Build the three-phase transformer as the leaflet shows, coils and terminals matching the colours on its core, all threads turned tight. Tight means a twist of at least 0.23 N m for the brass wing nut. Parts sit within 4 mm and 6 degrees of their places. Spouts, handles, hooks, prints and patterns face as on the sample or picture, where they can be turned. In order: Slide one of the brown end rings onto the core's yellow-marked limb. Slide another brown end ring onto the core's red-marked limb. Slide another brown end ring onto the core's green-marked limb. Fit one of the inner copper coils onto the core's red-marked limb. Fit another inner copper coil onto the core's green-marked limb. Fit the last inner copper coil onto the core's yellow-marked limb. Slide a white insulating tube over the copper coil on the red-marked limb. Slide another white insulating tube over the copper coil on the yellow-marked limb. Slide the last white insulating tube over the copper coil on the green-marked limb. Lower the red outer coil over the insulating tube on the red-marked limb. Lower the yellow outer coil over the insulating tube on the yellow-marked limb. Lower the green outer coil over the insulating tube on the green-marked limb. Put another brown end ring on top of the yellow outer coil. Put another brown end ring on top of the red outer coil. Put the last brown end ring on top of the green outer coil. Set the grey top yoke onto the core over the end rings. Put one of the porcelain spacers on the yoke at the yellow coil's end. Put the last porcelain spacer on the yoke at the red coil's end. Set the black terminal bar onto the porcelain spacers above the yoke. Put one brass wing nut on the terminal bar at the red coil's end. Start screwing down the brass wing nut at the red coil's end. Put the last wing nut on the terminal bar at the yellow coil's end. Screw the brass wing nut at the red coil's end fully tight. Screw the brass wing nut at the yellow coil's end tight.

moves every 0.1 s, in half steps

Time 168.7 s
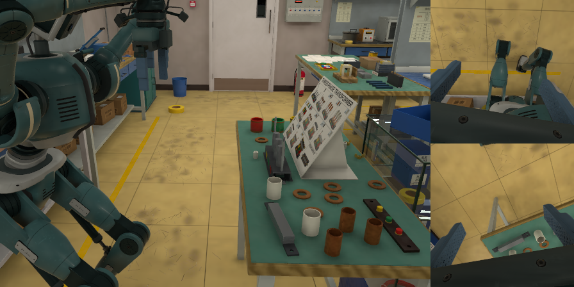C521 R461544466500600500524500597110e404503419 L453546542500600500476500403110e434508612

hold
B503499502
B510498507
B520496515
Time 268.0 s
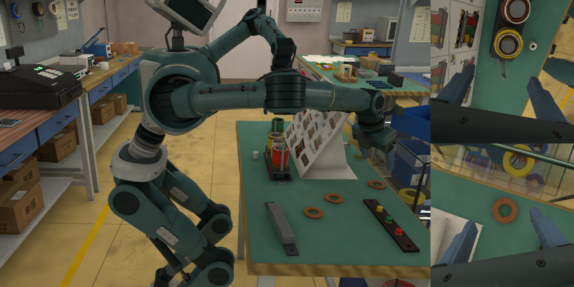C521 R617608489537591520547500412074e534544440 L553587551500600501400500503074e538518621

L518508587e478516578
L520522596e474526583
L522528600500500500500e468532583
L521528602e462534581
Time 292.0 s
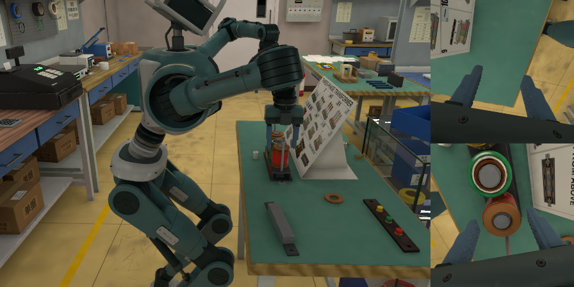C521 R550604511501600499600499496068e531531441 L546581592500600500400500503055e516529659

hold
R500492500
R500478500
R501460498
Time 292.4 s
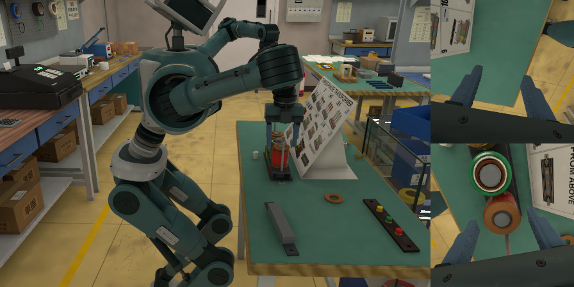C521 R550602511501600499600499496068e530530441 L546581592500600500400500503055e516529659

R505444494500498500500e481474497
R512438486499494502500
R521442476500490500506
R530460462500486500500
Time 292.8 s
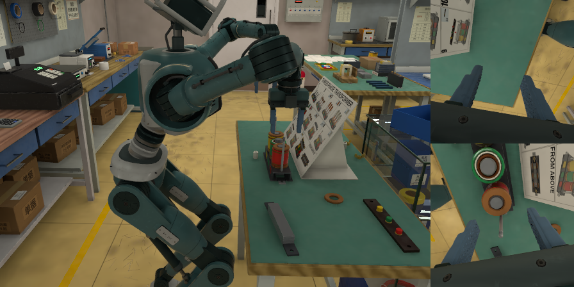C521 R553589508500600499600500500072e526526439 L546581592500600500400500503055e516529659

R537484453500482500500
R545510444500478500500
R552530436500474500500
R553544432500472500500
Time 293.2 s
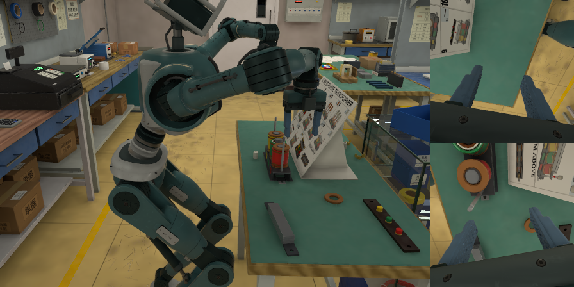C521 R562590496500600500599500517074e523532432 L546581592500600500400500503055e516529659

R553552432500472500500e493534478
R553554435500472500500
R549552439498474499500
R541544449498478499500
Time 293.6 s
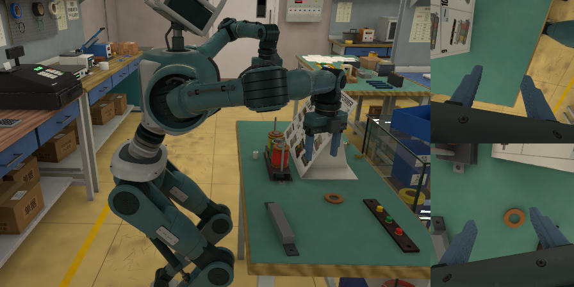C521 R574602482500600500593500537074e522539428 L546581592500600500400500503055e515529659

R532534459498482499500
R522522471500488500500
R514514483500492500500
hold
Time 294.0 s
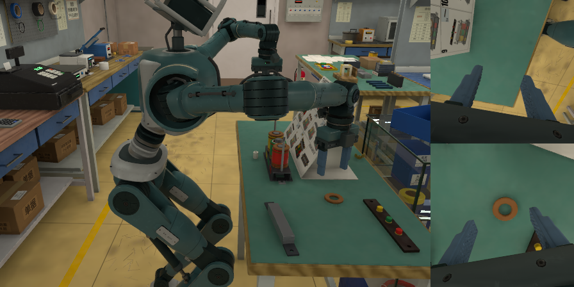C521 R579607475499600500589501546074e522543427 L546581592500600500400500503055e515529659

hold
R500500500
hold
hold
R501506498
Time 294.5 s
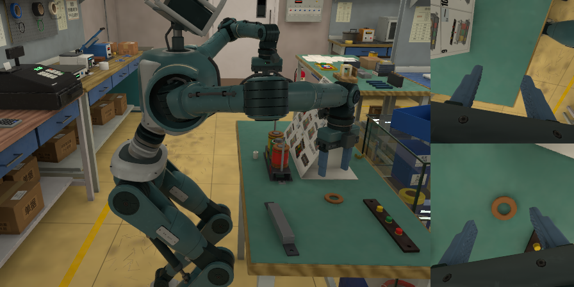C521 R579608475500600500589500546074e522543427 L546581592500600500400500503055e516529659

R503516497
R504532493
R505546488
R508556488
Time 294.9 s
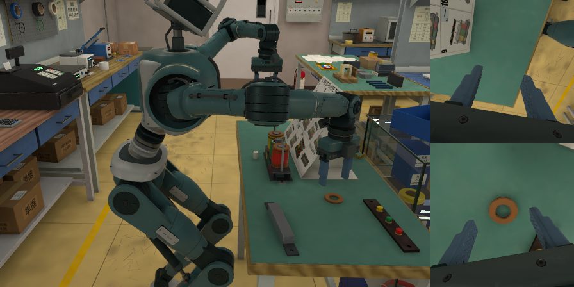C521 R580616473500600500589501546074e523546427 L546581592500600500400500503055e516529659

R508560488e507514504
R504550493e507512504
R503534497
R501524498 L500500500
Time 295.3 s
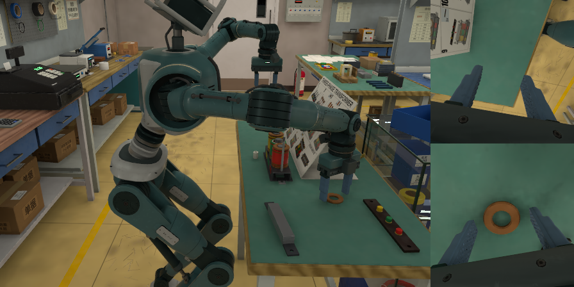C521 R581626471500600499589501546074e525549428 L546580592500600500400500503055e516529659

R501514498
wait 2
R499500502500500500473
hold
R500500500
hold
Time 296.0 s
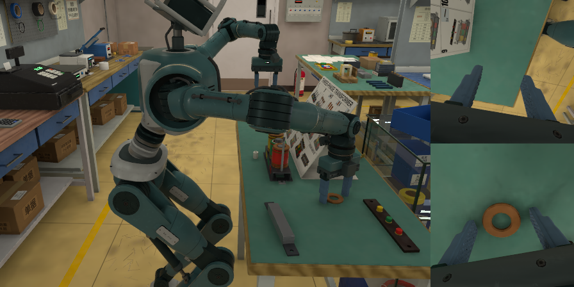C521 R581627471500600499589500546074e525550428 L546581592500600500400500503055e516529659

hold
hold
hold
hold
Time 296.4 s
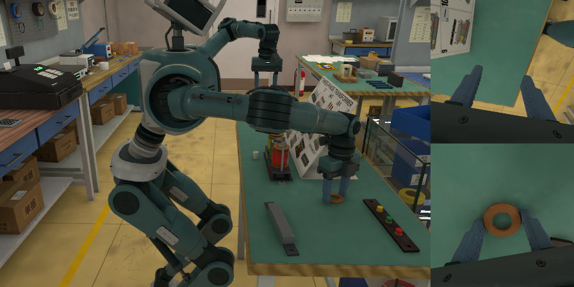C521 R581627471500600499589500546051e525550428 L546580592500600500400500503055e516529659

hold
hold
R500500500500500500494
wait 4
R500490500
R500476500
R499454502
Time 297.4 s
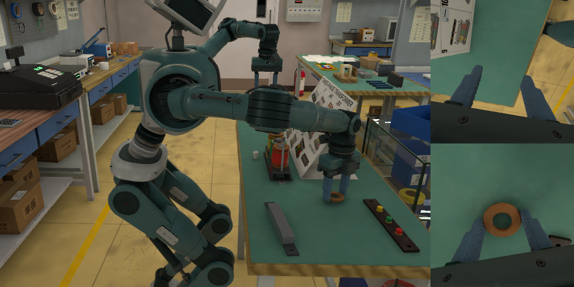C521 R581624471500600499589500546051e524549427 L546581592500600500400500503055e516529659

R497436503
R491424511500504500500
R485420521500506500500
R474426533500508500500
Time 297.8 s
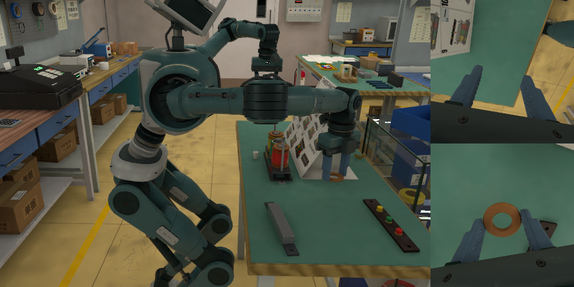C521 R579609474500600500590500544051e522543427 L546581592500600500400500503055e516529659

R467436545500512500500e495466506
R456446557499516502500e501462514
R448456566500518503500e504466517
R445462571502520501500
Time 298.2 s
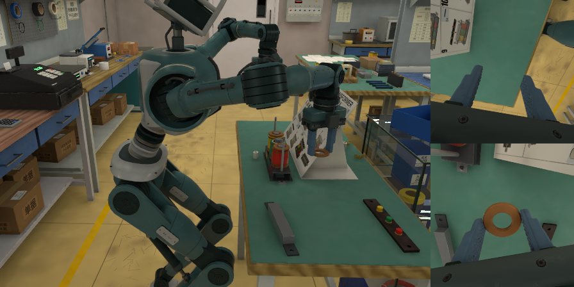C521 R570596486500600499594500534051e522536429 L546581592500600500400500503055e516529659

R441464576500520500500
R439466577500522500500
R439470577500522500500
R438476579502520501500e517462541
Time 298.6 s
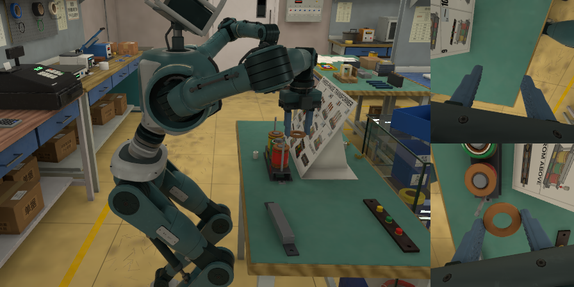C521 R557589503501600499598500518051e525529436 L546580592500600500400500503055e516529659

R440482580502520501500e518460547
R441488578502520501500e518462552
R443492573500520500500
R451496561500518500500
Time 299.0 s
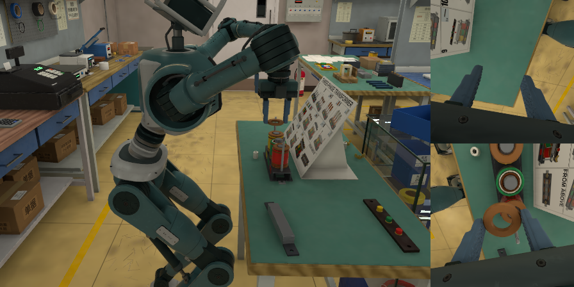C521 R544586519500600499600500503051e529520447 L546581592500600501400500503055e516529659

R460498550503512500500
R474500533503508500500
R486500520500506500500
hold
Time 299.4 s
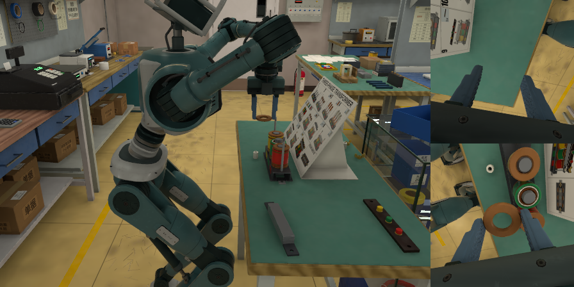C521 R537586527501600499600499496051e531517455 L546580592500600500400500503055e516529659

R499500502
hold
R500500500
hold
R508502499
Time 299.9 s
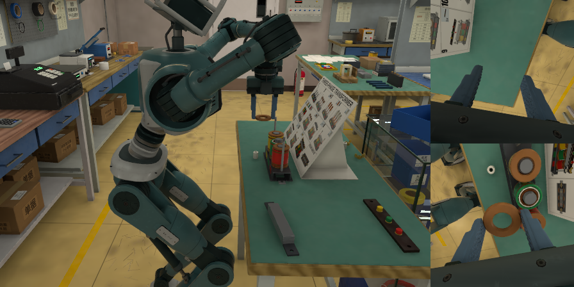C521 R537586528501600499600499496051e531517455 L546581592500600500400500503055e516529659

R518506497
R531512495
R545516494
R548526493
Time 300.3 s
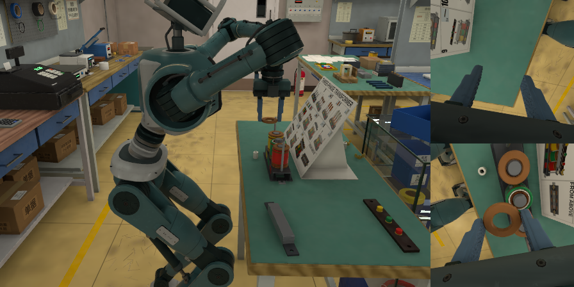C521 R544588527500600499600500496051e532520454 L546580592500600500400500503055e516529659

R542538494
R529548496e515520505
R515552497e513518506
R506544500e512516505
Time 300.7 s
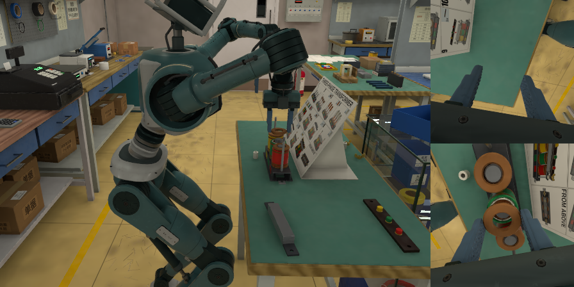C521 R551598526500600499600499496051e536524455 L546581592500600500400500503055e516529659

R501532498e509512502
R500520500
R500516500
R500510500
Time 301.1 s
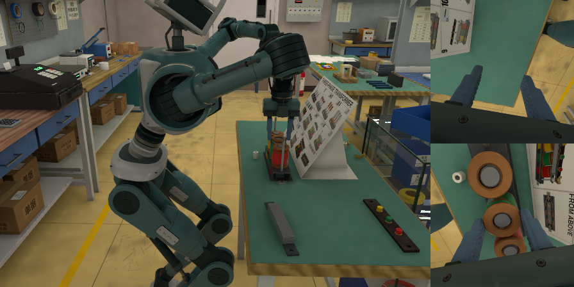C521 R551604526501600499600499496051e537527456 L546581592500600500400500503055e516529659

R500506500
hold
hold
hold
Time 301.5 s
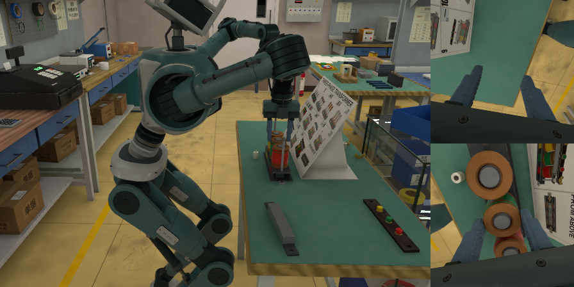C521 R551604526501600499600499496051e538527456 L546581592500600500400500503055e516529659

R500500500500500500517 L498502496500494500500
R500498500 L495506488498488499485
R500490500 L491514474497480500500
R500480500 L486522461497470500500
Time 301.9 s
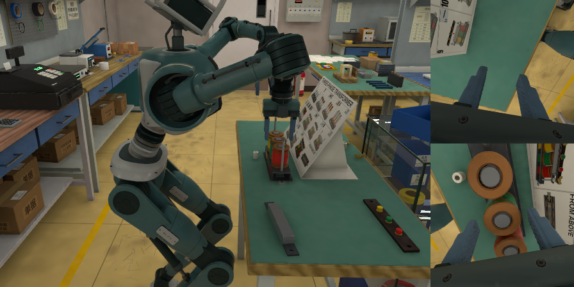C521 R551603526501600499600499496068e537527456 L545583588500600499400500491040e517528658

R500460497 L482530448496458499500
R499444492 L478534439496450499500e527476462
R497440479 L476536432494444498500e530470452
R495442466500498500480 L475538428494442498500e535470443
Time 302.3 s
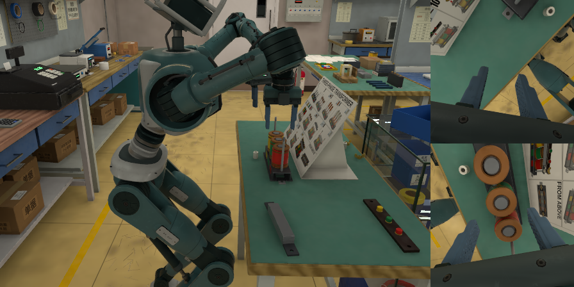C521 R550591523501600499600499496068e533523452 L540590574503600497411501454040e523523649

R492456451 L475538428494442498500e537470435
R491474437499496502500 L473538430494440498500e537468426
R487494420 L475538428495440496500e534466414
R484510408500496500500 L476538430495442496500e529468404
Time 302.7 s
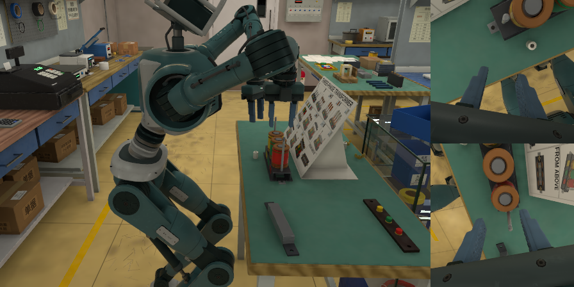C521 R548587507500600499600500498048e525523439 L535599559508600496440501420040e532516632

R485516400500496500500 L476538432494442495500
R485518398500496500500e430540422 L477536438495444496500
R484520399499496502500 L479530448497454497500
R484520399499496502500 L485522459498464496500
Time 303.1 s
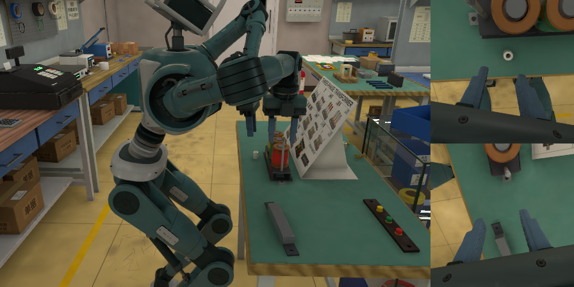C521 R544591485500600500600500502048e510533422 L531606546513599498474501404040e536511610

R485520398500496500500 L491514471498476496500
R485520398498496499500 L494508482498484499500
R484518399497496500500 L498504493
R485518400499496502500 L498502499
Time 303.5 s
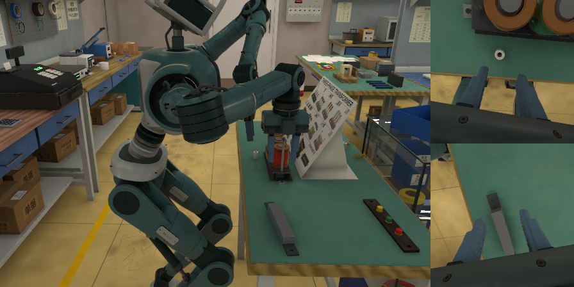C521 R541595463500600500600500505048e491547410 L530608543514599498484501401040e536510602

R487518402499496502500
R486518406497496500500
R489514420498496499500
R492510438
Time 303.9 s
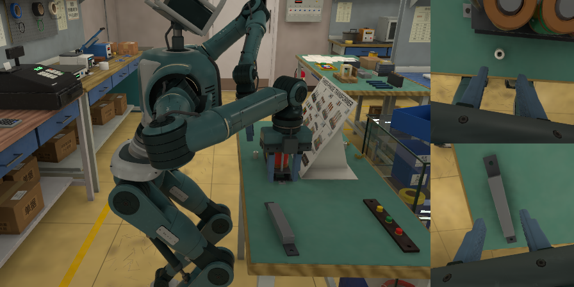C521 R538599444500600501600500508048e475559407 L530608543514599498483501401040e536510602

R495508456
R498504475499500502500
R499502489
R500500497
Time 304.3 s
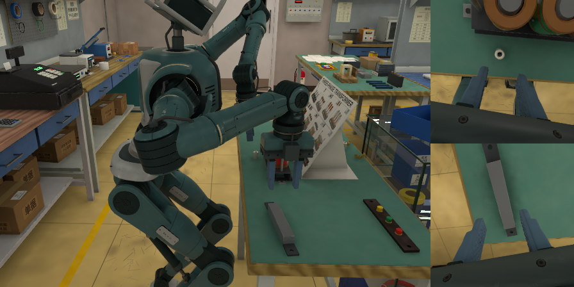C521 R537600439499600500600501508048e471561407 L530608543514599498483501401040e536510602

hold
hold
R500506500 L504506501
R500516500 L507516501
R502530501500498500500 L513532503
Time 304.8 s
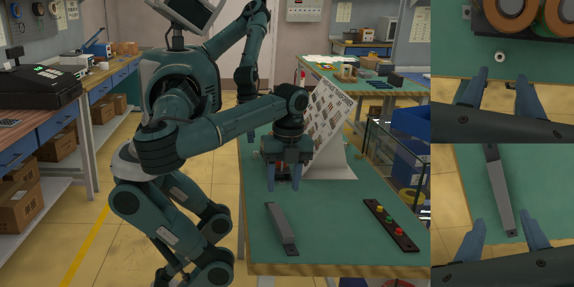C521 R537602439499600500600501508048e471562407 L531610543514599498483501401040e537511602

R502544501 L517542504
R500554500e490512502 L517546504
R500560500e494514500 L514546502e514520478
R502554501 L511538499
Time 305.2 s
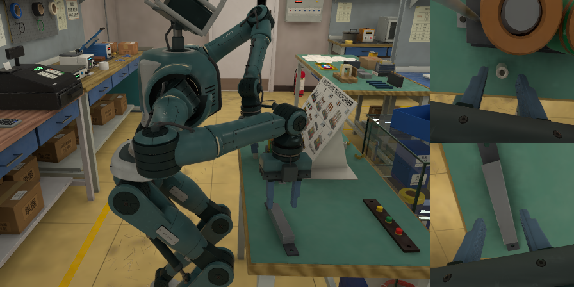C521 R537614439499600500600501509048e470564407 L535620544514599499483501401040e540516599

R502544501 L506530500
R500536500 L503520500
R500530500 L503512500500500500474
R500528500 L500506500
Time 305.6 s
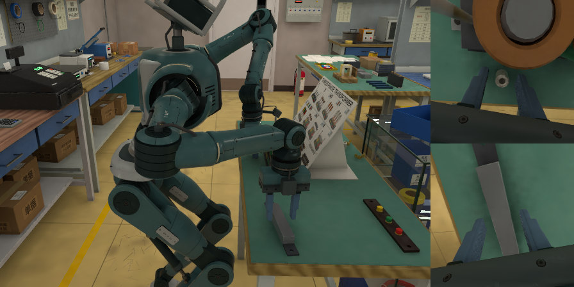C521 R537622439499600500600501509048e470564407 L536624544514599499484501401034e542518596

R500526500 L500502500
R500516500
R500510500
hold
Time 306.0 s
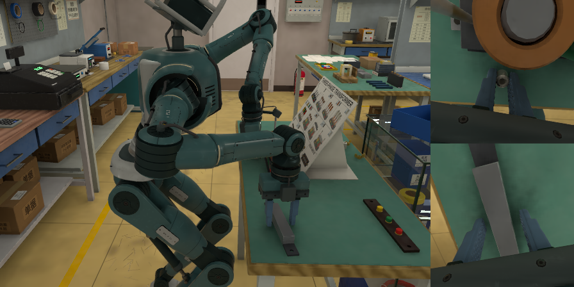C521 R537626439499600500600501509048e470563407 L536624544514599499483501401017e542519596

hold
R500500500500500500470 L500500500500500500496
hold
hold
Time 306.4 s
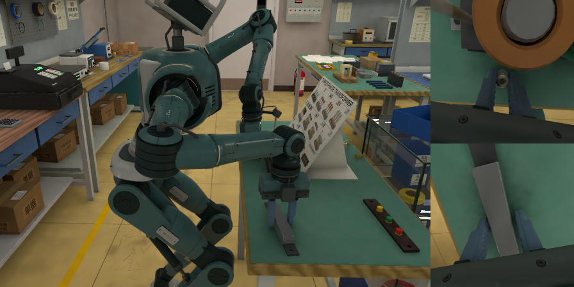C521 R537626439499600500600501509032e470563407 L536624544514599499483501401017e542519596

hold
hold
hold
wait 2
R501488498 L500490500
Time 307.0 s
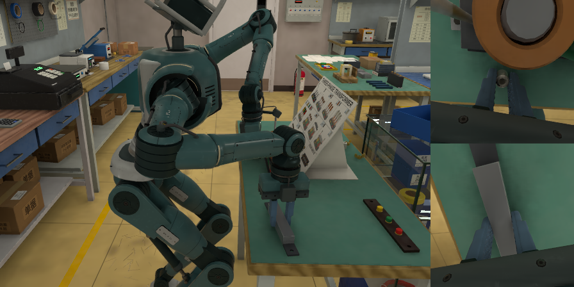C521 R537626439499600500600501509026e470563407 L536624544514599499483501401017e542519596

R500474500 L500476500
R502444504 L500456503
R502422507 L500440506
R502406520 L503428515
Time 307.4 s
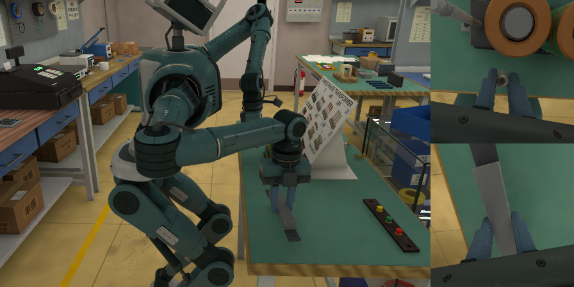C521 R537614440499600500600501509026e470563407 L536613545514599498483501401017e539514602

R501410535 L506426526e466466561
R503422555498502499500 L512434542
R503440571500504500500 L516446556
R503454586500504500500 L520460572
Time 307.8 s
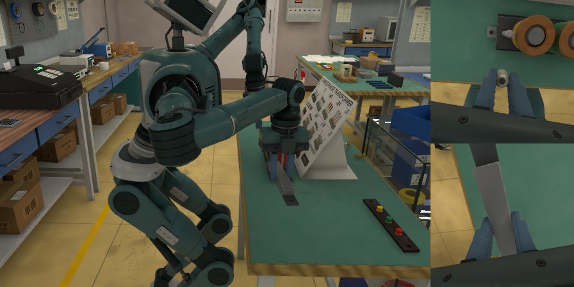C521 R538599453499600500600501507026e478557407 L538600555514599498483500401017e532509618

R502464599501504498500 L524470586
R501468606501504498500 L526478596e454516603
R501470609500506500500 L526482596
R503470610500506500500 L526482593
